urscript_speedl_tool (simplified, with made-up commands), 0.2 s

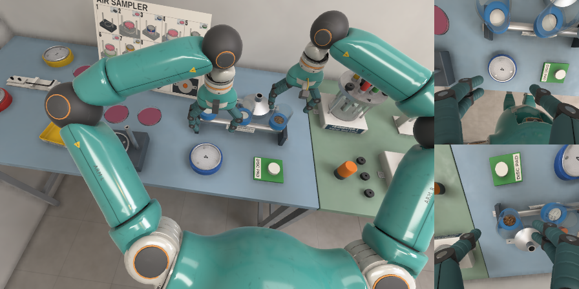R 253 480 436, 1 100 0, -98 1 21, 86, tips 0 -53 146, 12 51 147, -12 51 147. L 24 471 341, 0 100 0, 100 0 -10, 77, tips 0 48 145, 12 -47 146, -12 -47 146. Base. Camera 658, 6 86 51, 100 -7 0

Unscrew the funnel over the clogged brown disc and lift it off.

right: speedl(in_tool([-0.019, 0.017, 0.087, 0.00, 0.00, 0.00]), a=5)
right: rq_move(100)
right: set_thumb([0.000, 0.015, 0.000])
right: set_index([0.000, -0.011, 0.000])
right: set_middle([0.000, -0.011, 0.000])
left: speedl(in_tool([0.000, 0.000, 0.000, 0.00, 0.00, 0.00]), a=5)
left: rq_move(98)
left: set_thumb([0.000, 0.000, 0.000])
left: set_index([0.000, 0.000, 0.000])
left: set_middle([0.000, 0.000, 0.000])
set_base([0.000, 0.000, 0.00])
